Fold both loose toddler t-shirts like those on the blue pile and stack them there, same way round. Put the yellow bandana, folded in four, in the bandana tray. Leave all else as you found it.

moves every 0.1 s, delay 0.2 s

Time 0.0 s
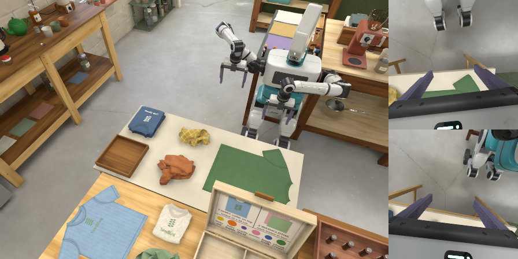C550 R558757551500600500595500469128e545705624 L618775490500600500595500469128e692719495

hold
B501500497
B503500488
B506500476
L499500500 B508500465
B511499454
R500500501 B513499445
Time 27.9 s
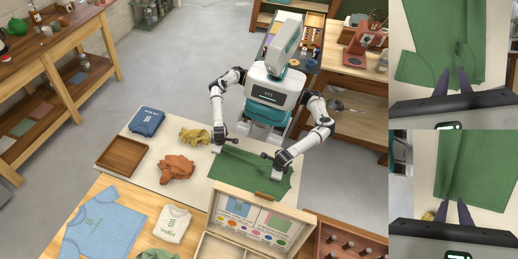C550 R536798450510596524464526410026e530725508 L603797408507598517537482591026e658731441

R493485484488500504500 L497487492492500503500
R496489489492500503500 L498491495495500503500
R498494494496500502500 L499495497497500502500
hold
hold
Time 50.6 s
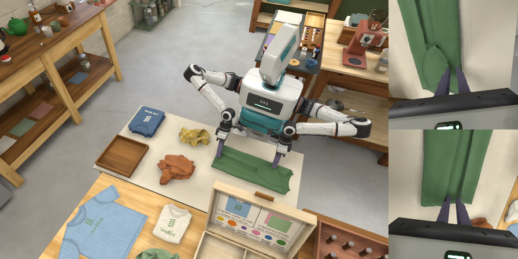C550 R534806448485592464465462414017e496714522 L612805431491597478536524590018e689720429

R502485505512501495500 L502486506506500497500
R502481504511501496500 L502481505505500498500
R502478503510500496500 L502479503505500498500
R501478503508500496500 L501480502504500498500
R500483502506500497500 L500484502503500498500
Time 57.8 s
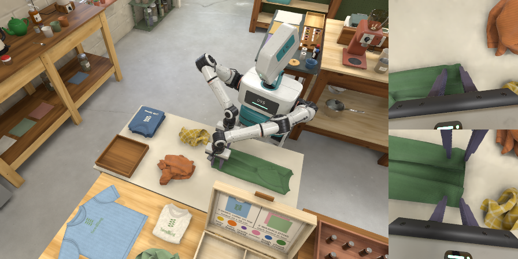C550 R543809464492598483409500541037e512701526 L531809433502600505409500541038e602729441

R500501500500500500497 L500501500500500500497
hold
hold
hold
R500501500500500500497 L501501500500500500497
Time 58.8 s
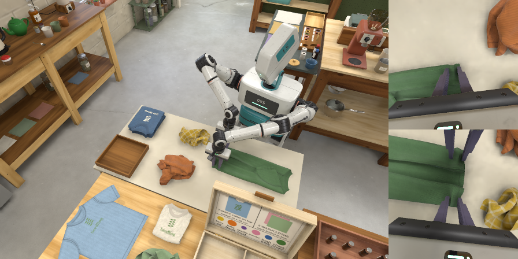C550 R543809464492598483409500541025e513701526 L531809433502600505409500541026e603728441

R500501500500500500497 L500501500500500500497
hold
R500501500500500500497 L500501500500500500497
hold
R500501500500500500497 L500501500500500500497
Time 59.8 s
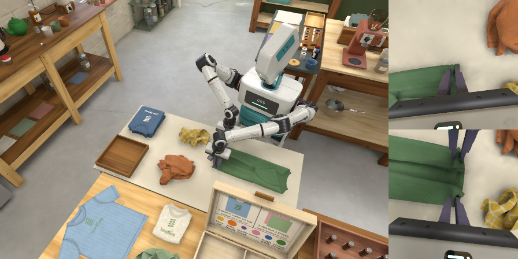C550 R543809464492598483409500541012e513700526 L531809433502600505409500541013e603728441

R500501500500500500497 L500501500500500500497
hold
L500502499
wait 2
L500501500500500500496
R500498500e500497499 L500499500e499499499
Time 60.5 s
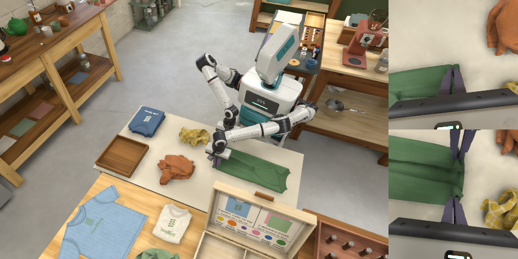C550 R543809464492598482409500541004e513700526 L531809433502600505409500541007e603728441

R500493500e500492499 L500494500e499494499
R500487500e500486499 L500487499e499487500
R500481500500500500496e500482500 L500481500500500500500e500482500
R500476500e499479502 L500476500500500500508e500479501
R500474500e499478503 L500474500e500477501
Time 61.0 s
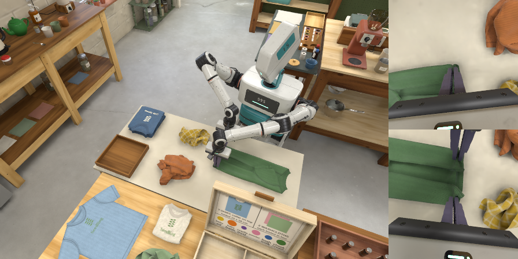C550 R543806464492598483409500541004e513697526 L531806433502600505409500541006e603725440

R500477500500500500508e500479501 L500476500e500478500
R500480500e500480500 L500479500e500480500
R500482500e500481499 L500482500500500500508e500481500
R500481500e500480500 L500481500e500481500
R500480500e500480500 L500480500e500481500
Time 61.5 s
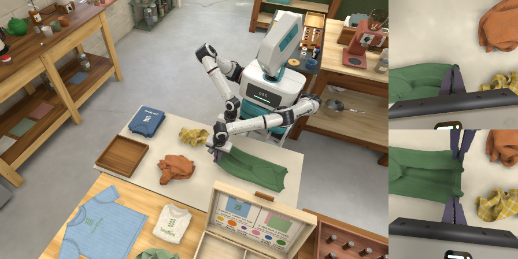C550 R543793464492598482409500541003e512686527 L531793433502600505409500542007e603713441

R500480500e500480500 L500481500e500481500
R500480500e500480500 L500481500e500480500
R500481500e500480499 L500481500e500480500
R500481500e500480499 L500480500e500480500
R500481500e500480499 L500481500e500481500
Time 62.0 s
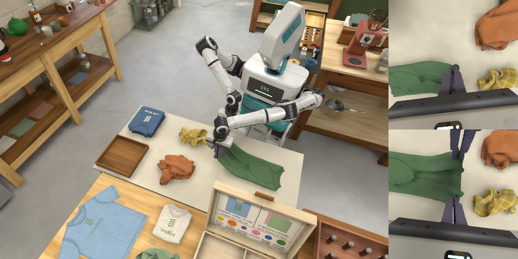C550 R543782464492598482409500541004e513675527 L531782433502600504409500542007e603703441

R499480500e500480500 L500480500e500480500
R500479500e500480500 L500479500e500480500
R500480500e500480500 L500480500e500480500
R500481500e500480500 L500480500e500480500
R500481500e500480499 L500481500e500480500
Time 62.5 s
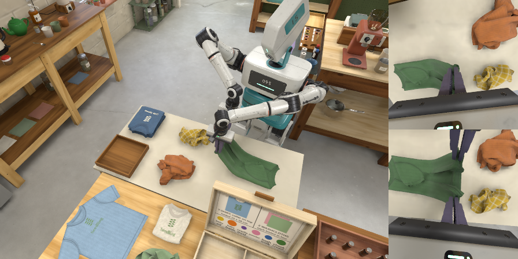C550 R543771464492598483409500541004e512664527 L531771433502600504409500542007e603692441

R500484500e500481497 L500484500e499481500
R500489500e500485496 L500490500e499486499
Re500492498 L500495500e500493499
hold
hold
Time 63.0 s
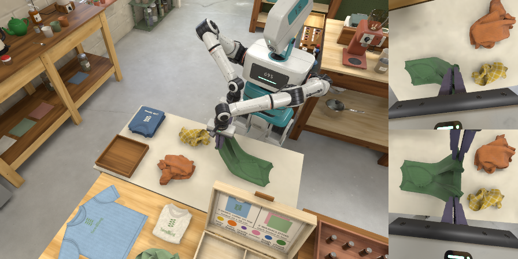C550 R543762464492598483409500541004e513653526 L531762433502600504409500542007e603682440

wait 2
R500499500
hold
B500500502
B500500513
L500500500 B500500530
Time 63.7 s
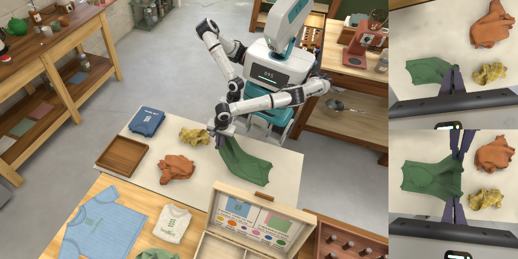C550 R543762464492598482409500541004e513653526 L531762433502600504409500542007e603681440

R501500499 L501500499 B500500546
B500500553
L501500499 B500500550
B500500537
B500500518
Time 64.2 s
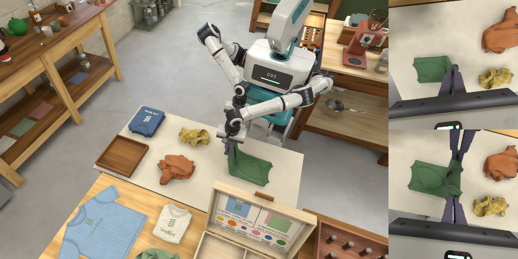C550 R551762456494598482405500532004e514653513 L542762425502600505405500532007e615681439

hold
R499500501500500499500 L498500501
hold
hold
hold
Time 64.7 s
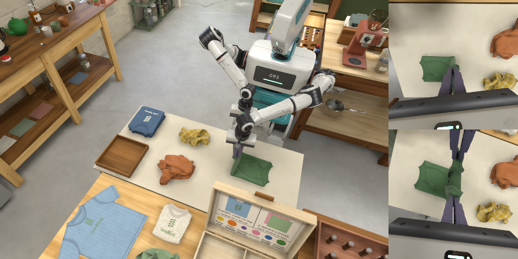C550 R558762451495598481403500523004e516653506 L552762418501600505403500523007e621681439

L500500500
hold
R504502500500501500500 L502502500500501500500
R510505499500502500500 L506504501500502500500
R517508498500504500500 L510507500500504500500
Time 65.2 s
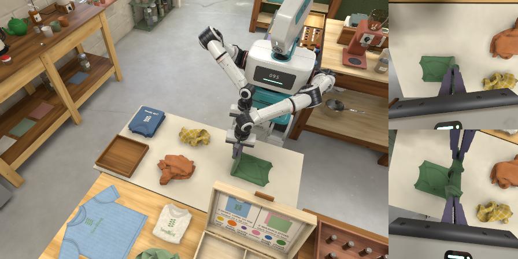C550 R558762451496598481403500523004e516653506 L552762418501600505403500524007e621681439

R521510497500505500500 L512509500500505500500
R522511497500506500500 L514511500500506500500
R523512497500506500500 L514511500500506500500
R523512496500507500500 L515512498500506500500
R522512495500507500500 L516512497501506500500
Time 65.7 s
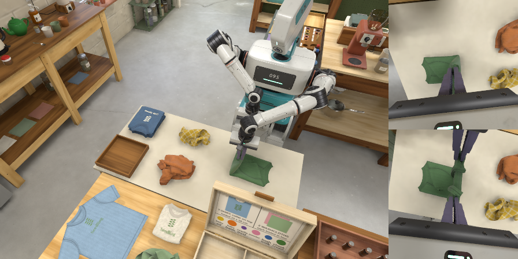C550 R568767450494598482405500532004e525653499 L558767419502600504405500532007e626680436

R521513495500505500500 L516513496501506500500
R521514494499504499500 L517514495500504500500
R520514492 L517514493500502500500
R519515492 L518514492
R518515491500500500500e515516485 L519515491
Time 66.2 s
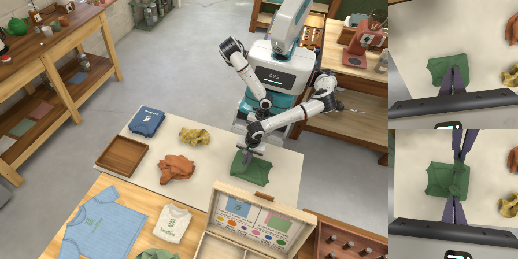C550 R580774447492598482409500541004e538656490 L567774417502600505409500541007e633681432

R518515491e509521484 L519516491
R517516491e505524483 L518517491e515511490
R516518492e504525484 L517518491e515513490
R516519492e504527485 L516519492
R515520493e505529486 L515520493
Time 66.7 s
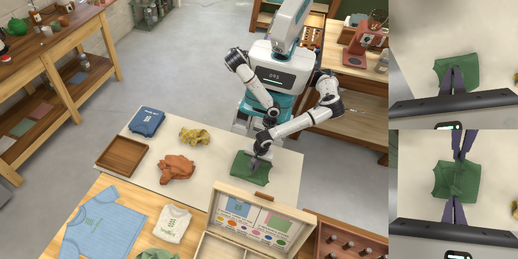C550 R590783442492598483409500542004e545666481 L577783412502600505409500541007e641684428

R513521494e504529488 L514521494e509513494
R512522494e503529489 L512522494e510518493
R511522494e502530490 L511523495e508518494
R510523495e501529492 L509523495499500500500
R507520497e501526494 L507520497
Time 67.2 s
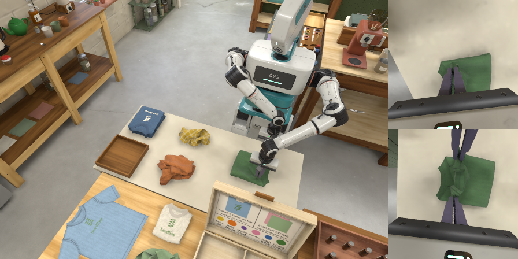C550 R597793439492598483409500542004e547682474 L584793409502600505409500541007e647692424

R504514499e501520496 L504514498
R501507500 L502507499
hold
hold
R500500500
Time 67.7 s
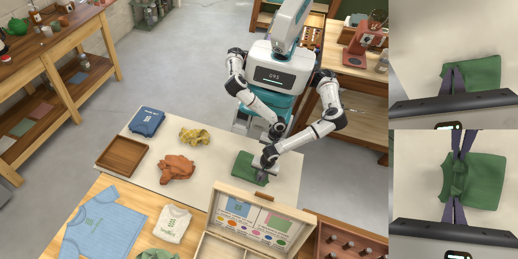C550 R600802438492598482409500542004e547693471 L587802407502600505409500541007e648697423

R500500500500500500514 L500500500500500500511
hold
hold
hold
hold
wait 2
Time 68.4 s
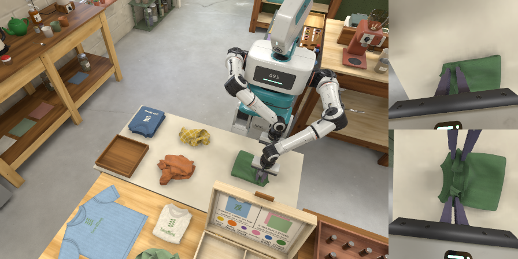C550 R600802438492598482409500542018e547693471 L587802407502600505409500541018e648697423

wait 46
Re494511499
R501500500e486524499
Re483532500
Re483535502 Le500501500
Re484536504
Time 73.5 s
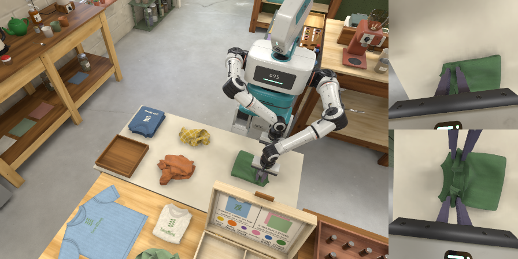C550 R600802438492598482409500541018e544698471 L587802407502600504409500541018e648697423

Re488536505
Re490537507
Re494537508
R502502498e500527506 L502502498
R505504497 L505504497e506506498
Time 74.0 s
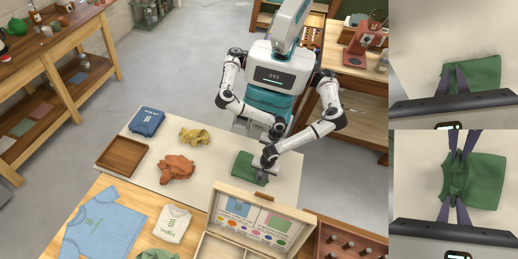C550 R600802438492598483409500542018e536718473 L587802407502600504409500541018e648697423

R510506495 L511506495e512511496
R516507493 L515507494e514509496
R518506492 L517506492
R518504492 L517504492
R516500493500500500500 L516501493
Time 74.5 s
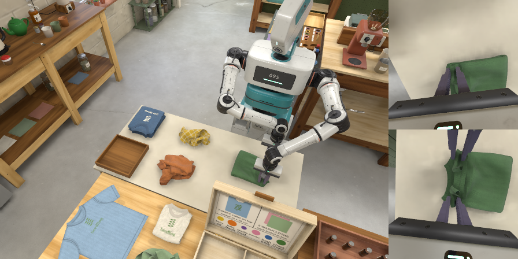C550 R604805436492598483409500542018e540726474 L592805405502600504409500541018e652700422

R514496494 L514497494
R509490496 L509490496
R503484498 L504484498
R500483499 L500483499
R499487500 L500487500
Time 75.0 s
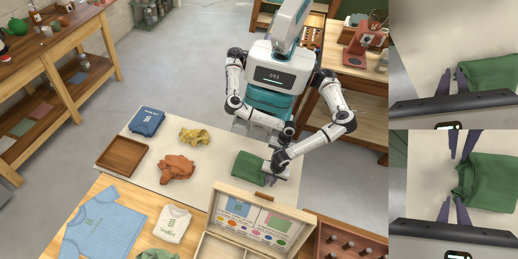C550 R612804432492598483409500542018e549725473 L599805402502600505409500541018e659699421

R500493501 L499492500
hold
hold
R500500499
hold
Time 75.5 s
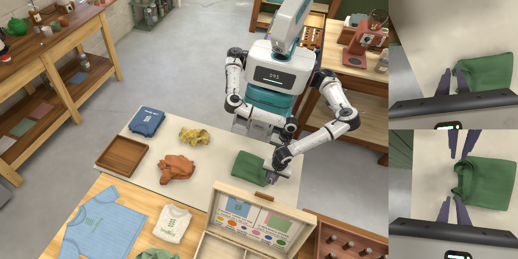C550 R612798432492598483409500542018e548723472 L599798402502600504409500541018e660696421

hold
hold
R492496507501496500500 L500499500500503500527
R483491514501492501500 L500498499499507500500
R473486520502489501500 L500496498499510501500
R466484526503486501500 L500495498499512501500
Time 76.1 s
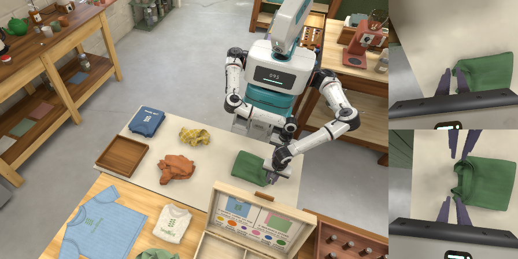C550 R612798432492598483409500541018e547722472 L599798402502600505409500542018e660696421

R461484528504485502500 L500496498498513501500
R460485528504485502500 L499497499498513501500
R460486527504486502500 L499497500498512501500
R459488525504485502500 L500497500499512501500
R459490524504484501500 L498498502500514501500
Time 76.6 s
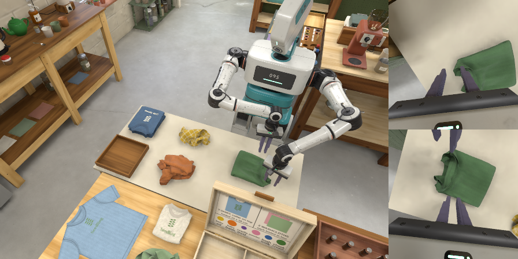C550 R593789446494599485401496515018e525716477 L599796401501600501422500562045e662695421

R459491524504483501500 L495498505500515500500
R458491523503482501500 L492498508500515500500
R457491523503482501500 L491498509500515500500
R457492523504483501500 L490499511500515500500
R457493523504483501500 L488499512500515500500
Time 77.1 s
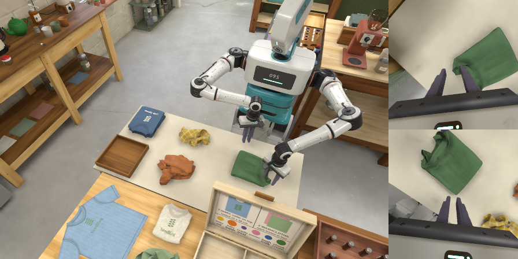C550 R572784458496599489401494487018e502711492 L597795402500600500438500579045e662695421

R458494523504482501500 L488499513500515500500
R460495522504482501500 L489500513500516500500
R462495522503482501500 L491500514500516500500
R462496522502482501500 L491501514500517500500e492496502
R462496524502482500500e487493549 L491502516500518500500e490497502
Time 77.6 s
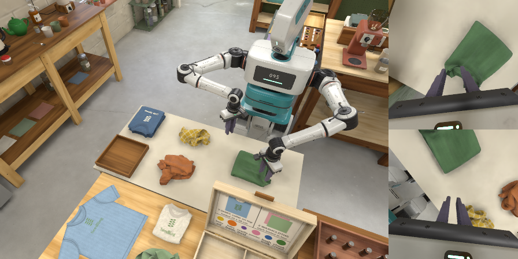C550 R549780470498600494411495455018e485707516 L591794408500600500464500593045e658695421

R462496524503482500500 L491502519500518500500e492501501
R465496523502482500500 L492503519500517500500e493501501
R469498521502482500500 L493505518500517500500
R475498518502482500500 L494505516500518500500
R479499515502482501500 L496506514501518500500
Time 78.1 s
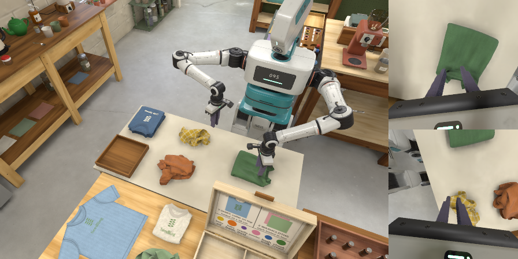C550 R526777484500600497434498425018e478705544 L586795418500600500499500600045e653694422

R482499514502485501500 L498512514501518500500
R485500514501489501500 L499519514500517500500
R490500510500492500500 L499519510500514500500
R495500505500495500500 L500516505500510500500
R499500501501497500500 L500509501500505500500
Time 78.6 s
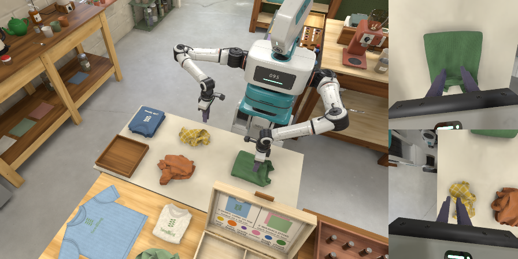C550 R516776492500600500456500410018e479705559 L584800426500600500530500595045e650698422

L500503501
hold
hold
hold
L504501498
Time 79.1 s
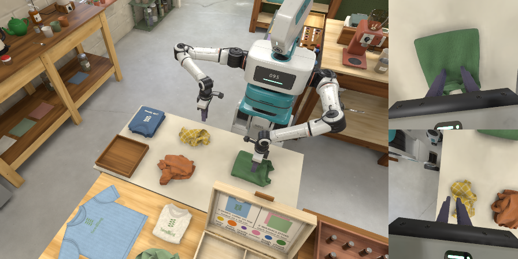C550 R514776494500600500463500407018e479705561 L584805428501600500542500591045e648700422

L508502496
L512502494
L516502492
L518502491
L518501492
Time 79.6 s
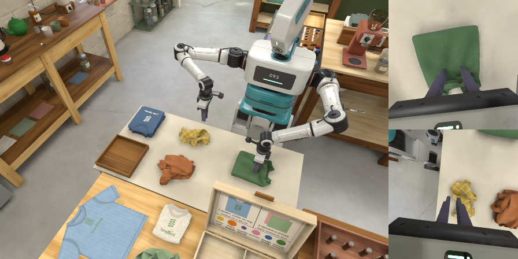C550 R514776494500600500463500407018e479705561 L587806427500600500541500591045e651700422

L518500492500500500500
L517500492
L517501491
L517501491
L518501492
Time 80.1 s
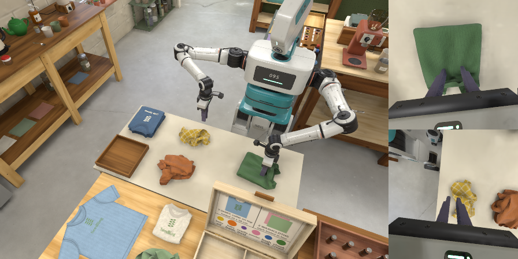C550 R514776494500600500463500407018e479705561 L597806422500600500542500591045e661700421

L518502492e514497500
L517502492e513495501
Re500500500 L517501492e514496501
L514495494e515496501
L510489495
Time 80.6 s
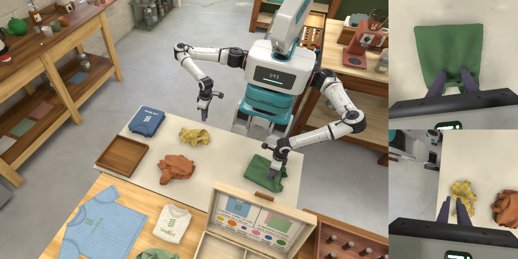C550 R514777494500600500463500407018e479706561 L606807418500600500541500591045e669698421

R500501500 L506485497
L503483499
L501485499
L500489500
hold
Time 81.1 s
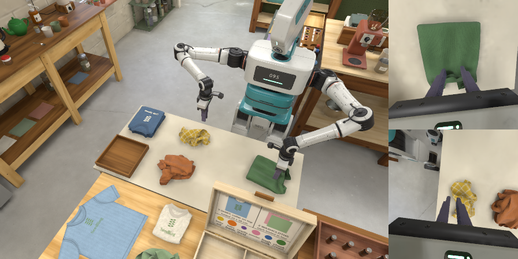C550 R514777494500600500463500407018e479705561 L611802416500600500541500591045e675695422

hold
L500500500
hold
R500500500500500500540 L500500500500500500515
R505500495499501500540
R512500489499501498540 L500500499500501501500
